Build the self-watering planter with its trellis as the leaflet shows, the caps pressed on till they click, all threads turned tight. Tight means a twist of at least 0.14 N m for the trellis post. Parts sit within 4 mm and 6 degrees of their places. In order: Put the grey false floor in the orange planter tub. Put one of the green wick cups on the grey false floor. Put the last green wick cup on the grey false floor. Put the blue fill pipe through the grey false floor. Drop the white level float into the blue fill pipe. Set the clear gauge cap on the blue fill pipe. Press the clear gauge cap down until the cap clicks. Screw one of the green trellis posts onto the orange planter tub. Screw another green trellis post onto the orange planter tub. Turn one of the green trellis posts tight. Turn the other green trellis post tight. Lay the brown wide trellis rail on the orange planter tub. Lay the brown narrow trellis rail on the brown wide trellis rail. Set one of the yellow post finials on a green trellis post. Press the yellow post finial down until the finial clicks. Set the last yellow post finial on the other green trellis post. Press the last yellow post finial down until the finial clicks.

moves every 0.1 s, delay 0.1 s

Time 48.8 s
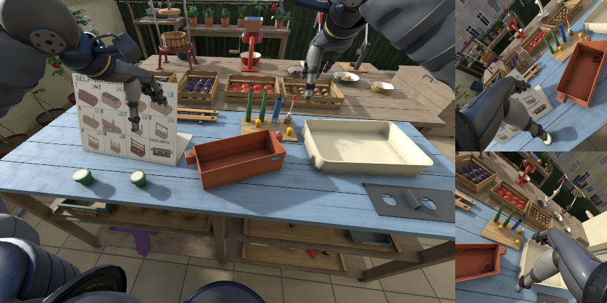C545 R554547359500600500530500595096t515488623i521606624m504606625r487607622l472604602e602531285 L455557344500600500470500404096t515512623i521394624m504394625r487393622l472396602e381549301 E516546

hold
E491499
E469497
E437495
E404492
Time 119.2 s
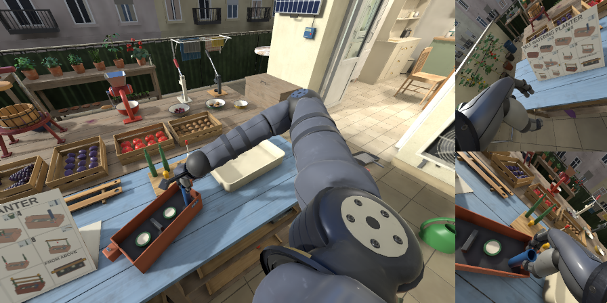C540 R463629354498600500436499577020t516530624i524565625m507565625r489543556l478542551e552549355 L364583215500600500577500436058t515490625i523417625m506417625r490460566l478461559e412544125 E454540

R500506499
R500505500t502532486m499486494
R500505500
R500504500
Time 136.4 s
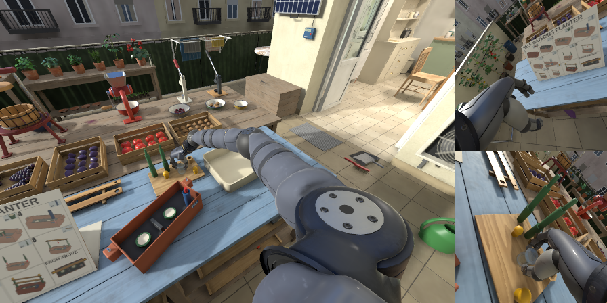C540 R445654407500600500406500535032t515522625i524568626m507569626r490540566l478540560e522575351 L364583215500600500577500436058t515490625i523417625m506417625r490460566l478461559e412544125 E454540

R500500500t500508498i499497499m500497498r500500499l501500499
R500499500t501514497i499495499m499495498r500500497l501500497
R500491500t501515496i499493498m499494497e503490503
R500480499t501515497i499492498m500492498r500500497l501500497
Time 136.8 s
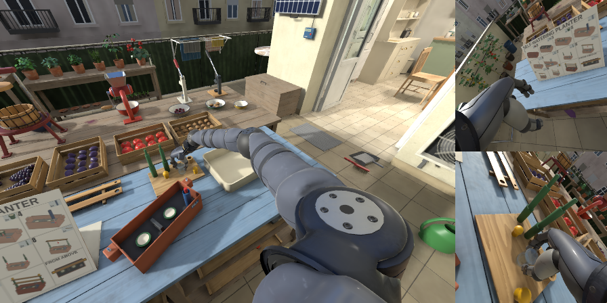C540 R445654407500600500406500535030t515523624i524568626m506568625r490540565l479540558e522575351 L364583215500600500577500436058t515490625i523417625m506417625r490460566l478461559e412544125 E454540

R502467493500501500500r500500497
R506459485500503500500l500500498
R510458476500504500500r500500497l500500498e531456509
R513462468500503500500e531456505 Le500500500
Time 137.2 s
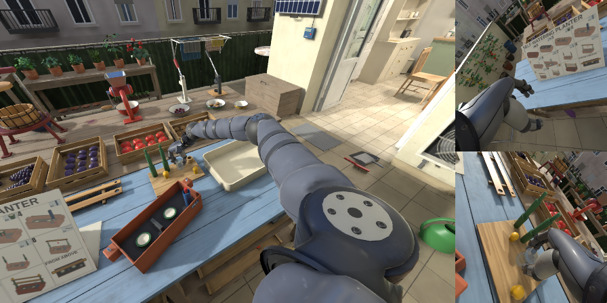C540 R446641404500600500407500537029t515523624i524567625m507568626r490540561l479540555e530563355 L364583215501600500577500436058t515490625i523417625m506417625r490460566l478461559e413544125 E454540

R514466463499503500500r500501497l500501498
R514470460499504500500
R515473458499504499500e531484497
R515473458499503499500r500501499l500501498
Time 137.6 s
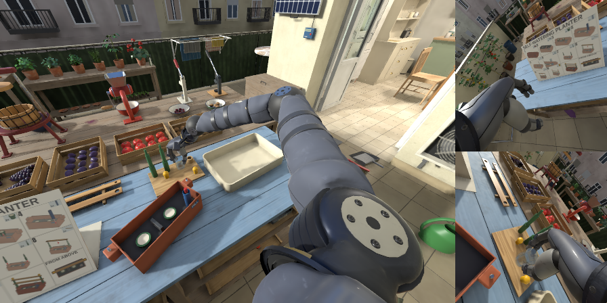C540 R451626388499600501409499542029t515523624i524567625m507568626r490540558l478541553e543546356 L364583215501600500577500436058t515490625i523417625m506417625r490460566l478461559e412544125 E454540

R515475458499503500500
R515478456499503500500
R516485455499503499500r500501499
R516493457499503499500
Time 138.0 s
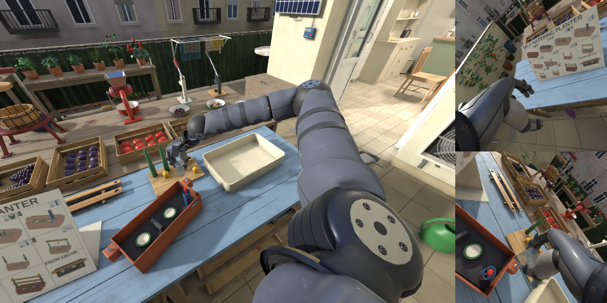C540 R458615369499600500411499546029t515523624i524567625m507568626r490541557l478541551e556543353 L364583215501600500577500436058t515490625i523417625m506417625r490460566l478461559e412544125 E454540

R511507468500503499500
R506518482e499504501
R502519493499501500500
R500514499
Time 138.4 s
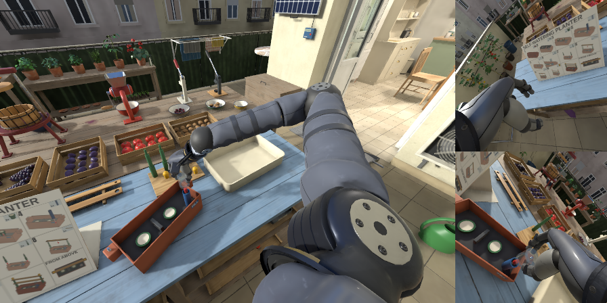C540 R463617355500600500413500550029t515523624i524567625m507568626r490542556l478541551e560544352 L364583215500600500577500436058t515490625i523417625m506417625r490460566l478461559e412544125 E454540

R501510500
R501505500
R500502500
hold
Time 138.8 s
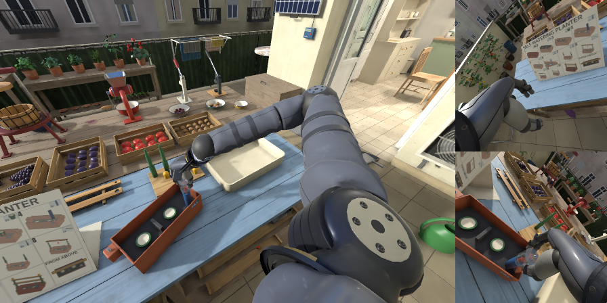C540 R463622354500600499413500550029t515523624i524567625m507568626r490542556l478541551e560546353 L364583215500600500577500436058t515490625i523417625m506417625r490460566l478461559e412544125 E454540

hold
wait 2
R500501499
R500504499
R500505500
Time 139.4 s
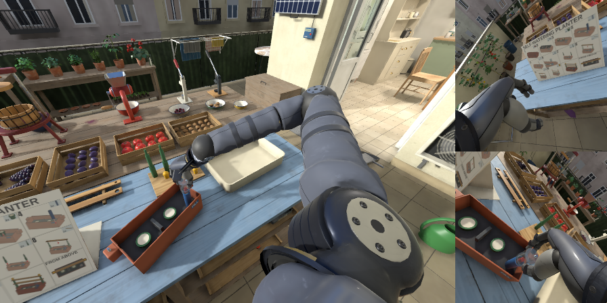C540 R463622354500600499413500550029t515523624i524567625m507568626r490542556l478541551e560546353 L364583215500600500577500436058t515490625i523417625m506417625r490460566l478461559e412544125 E454540

R500505501
R500506500
R500506499
R500505500501500500500
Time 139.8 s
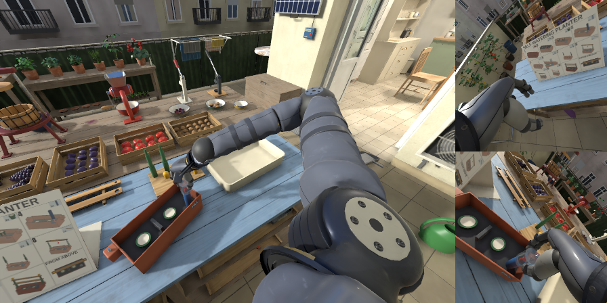C540 R463625354500600499413500550029t515523624i524567625m507568626r490542556l478541551e559547353 L364583215500600500577500436058t515490625i523417625m506417625r490460566l478461559e412544125 E454540

R500505500
R500505500
hold
hold
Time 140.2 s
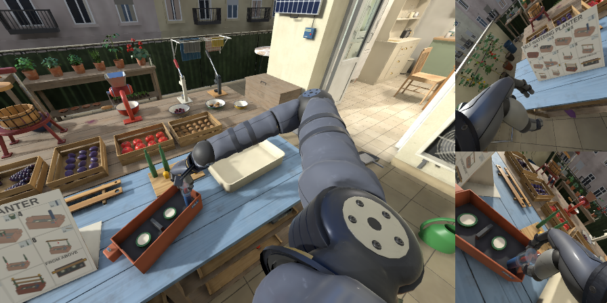C540 R462627354500600500413500550029t515523624i524567625m507567626r490542556l478541551e558548353 L364583215500600500577500436058t515490625i523417625m506417625r490460566l478461559e412544125 E454540

Rt500513497i499494498m499494497r499501500
Rt500505499i500497499m500497499r500501500
Rt500499500i500501500m500501500r500499500
Rt500498500i500502500m500502500r500499500
Rt500498500i500503500m500503500
Rt500497500i500504500m500504500
Rt500495500i500507500m500507500r500500503l500499503
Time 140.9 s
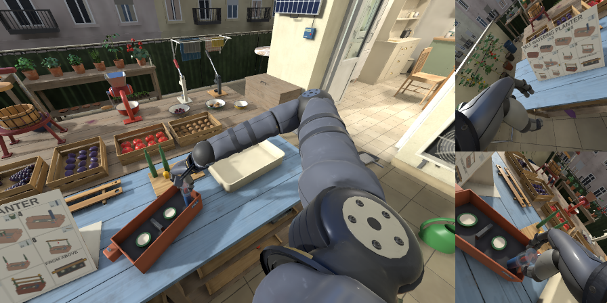C540 R463627354500600500413500550034t515521624i524569625m506570625r490542556l478542551e558549353 L364583215500600500577500436058t515490625i523417625m506417625r490460566l478461559e412544125 E454540

Rt500497500r500499504
Rr500497504l501498506
Rr500499505
Rr500500504l500500503
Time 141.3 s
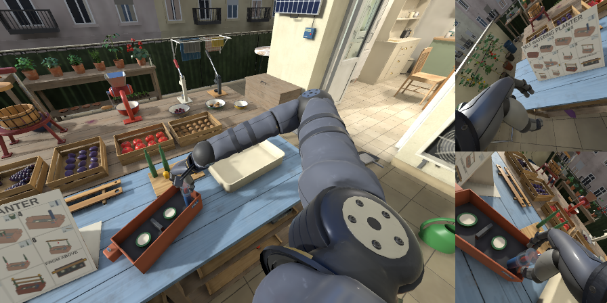C540 R463627354500600500413500550044t515517624i524576625m506576625r490540560l478540555e558549353 L364583215500600500577500436058t515490625i523417625m506417625r490460566l478461559e412544125 E454540

Rr500501503l500500502
Rr500500502l500500502
R501495500r500500502
R501490499
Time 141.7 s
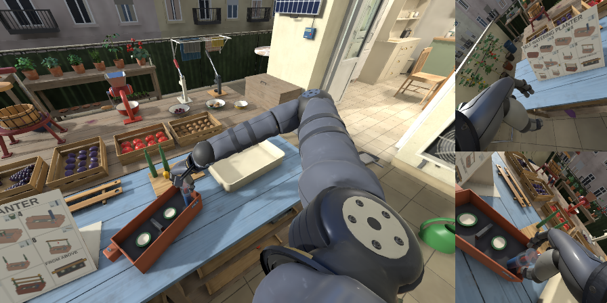C540 R463627354500600500413500550044t515517624i524576625m506577625r490540565l478539559e558549353 L364583215500600500577500436058t515490625i523417625m506417625r490460566l478461559e412544125 E454540

R501487499
R501486499499500500500t500503500i500498500m500498500
R501489500t500511500i500489500m500489500
R500493500t500512500i500488500m500488500
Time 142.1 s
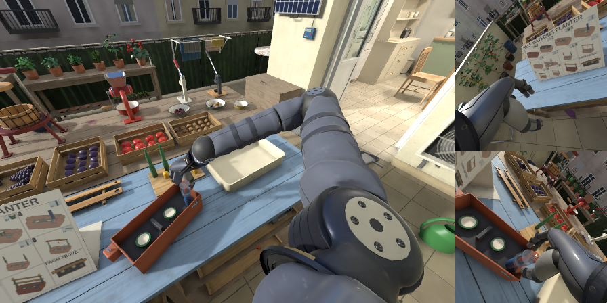C540 R463622354500600500413500550043t515518624i524576625m506576625r490540566l478539559e560547353 L364583215500600500577500436058t515490625i523417625m506417625r490460566l478461559e412544125 E454540

Rt500511500i500488500m500488500
R500499500t500502499i499498499m500498499
Rt501516495i498492498m500492497r500500499l501500499
Rt500503500i500497500m500496500r500500501l501500500
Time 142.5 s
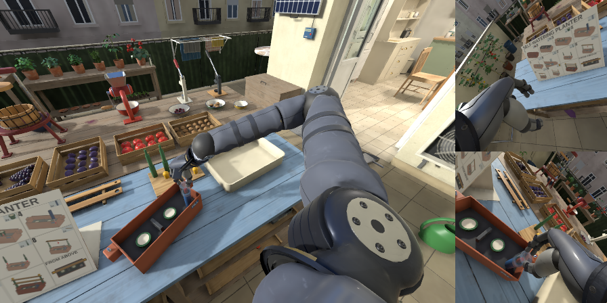C540 R463620354500600499413500550018t515530624i524563625m506563625r490540566l478539559e561546352 L364583215500600500577500436058t515490625i523417625m506417625r490460566l478461559e412544125 E454540

Rt500500501i501498501m500497501
Rt500496502m500502501r500500501
R501504500t502515495i499492498m499492497r500500498l500500499e498496500
R502508499500500499500t500500501i500499500m500500501r500500499l500500501e498498501
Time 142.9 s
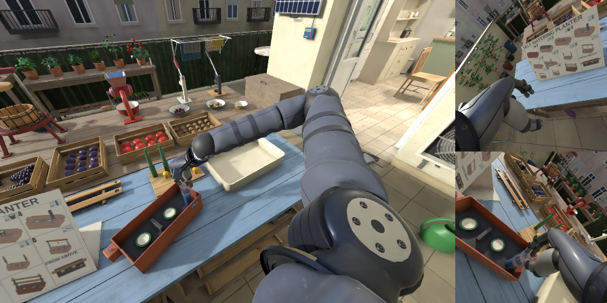C540 R463620354500600499413500550011t515534624i524560625m506560625r490540566l479539559e561546352 L364583215500600500577500436058t515490625i523417625m506417625r490460566l478461559e412544125 E454540

R504511498499500498500t500505498i499497499m500497499l500500499
R506515497498501497500t499493503i501506502m501504502r500500501l500500501
R508518497498501497500t499494502i501506502
R508520498498500497500t499493502i501508503m501506503
